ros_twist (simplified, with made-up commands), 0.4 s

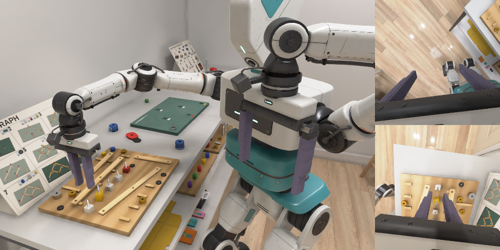R 619 -198 908, -1 0 -100, 56 -83 -1, 32. L 349 268 1107, 0 0 -100, 0 -100 0, 128. Base. Camera 755 585 1442, -50 -75 -43, -83 56 -2

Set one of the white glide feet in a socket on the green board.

right_twist: {linear: {x: 0.011, y: -0.006, z: -0.005}, angular: {x: 0.00, y: 0.00, z: -0.09}}
right_gripper: {position: 0.032}
left_twist: {linear: {x: 0.000, y: 0.000, z: 0.000}, angular: {x: 0.00, y: 0.00, z: 0.00}}
left_gripper: {position: 0.128}
cmd_vel: {linear: {x: 0.000, y: 0.000}, angular: {z: 0.000}}
